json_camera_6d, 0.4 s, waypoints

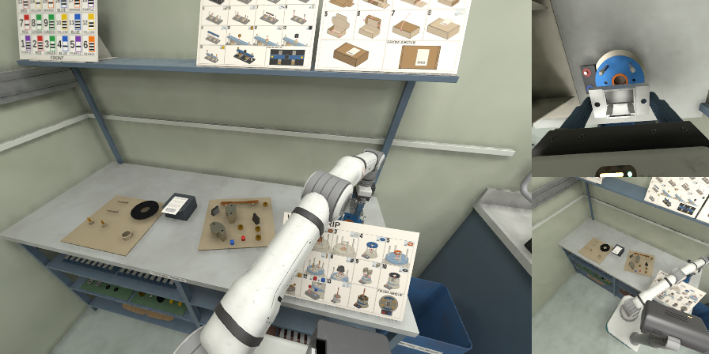R 380 119 877, 0 81 58, 22 -57 79, 92. Base. Head -77 36. Camera 780, 0 -81 -59
{"arm": {"position": [0.380, 0.119, 0.877], "rotation": [-0.975, -0.132, 0.179, 0.222, -0.565, 0.794], "gripper": 0.092}, "base": [0.000, 0.000, 0.000], "head": [-1.350, 0.625]}

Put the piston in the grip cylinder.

{"arm": {"position": [0.378, 0.162, 0.907], "rotation": [-0.975, -0.131, 0.180, 0.223, -0.566, 0.793], "gripper": 0.082}, "base": [0.000, 0.000, 0.000], "head": [-1.350, 0.625]}
